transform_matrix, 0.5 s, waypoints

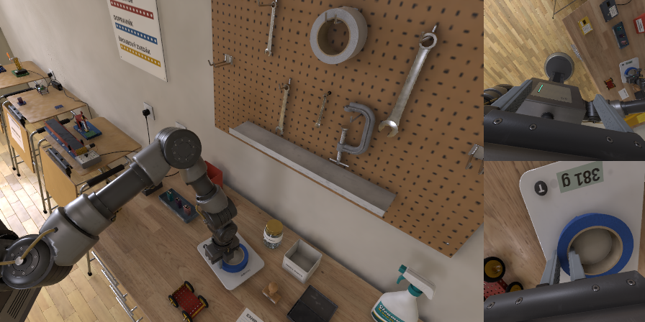R 276 -640 35, 1 0 -100, 57 -82 0, 15. L 316 -23 699, 0 0 -100, 0 -100 0, 110. Camera -277 -652 960, 77 -6 -63, -4 -100 3
right matrix: 0.821 0.570 0.005 0.276 0.570 -0.822 0.003 -0.640 0.006 0.001 -1.000 0.035; gripper: 0.015
left matrix: 1.000 0.000 0.000 0.316 0.000 -1.000 0.000 -0.023 0.000 0.000 -1.000 0.699; gripper: 0.110

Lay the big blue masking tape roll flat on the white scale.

right matrix: 0.821 0.570 0.005 0.276 0.570 -0.821 0.002 -0.640 0.006 0.001 -1.000 0.033; gripper: 0.050
